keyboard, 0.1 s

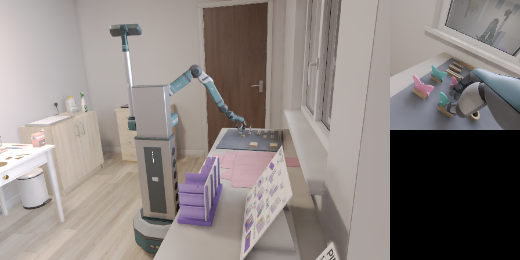R 339 609 2111, 15 94 31, 97 -8 -25, 17, tips 15 30 124, 21 63 126, 4 63 125. Base. Camera 669, -1 28 96, 100 5 0

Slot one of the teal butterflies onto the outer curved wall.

> f1 x1
